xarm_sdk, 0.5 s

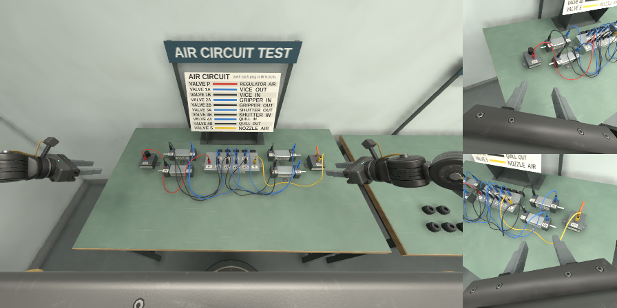R 479 -394 236, 53 36 -77, 56 -83 0, 50. L 487 532 237, 53 -37 -77, -57 -82 0, 50. Base. Head 0 52. Camera 126 0 775, 62 0 -78, 0 -100 0
right.set_servo_cartesian([479.1, -393.9, 236.1, -179.8, -39.8, 33.7])
right.set_gripper_position(384)
left.set_servo_cartesian([486.5, 531.8, 236.6, -179.8, -39.9, -35.0])
left.set_gripper_position(384)
base.move(0.0, 0.0, 0.0)
head.move(0.1, 51.6)

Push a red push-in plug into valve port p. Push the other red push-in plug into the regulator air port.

finish()
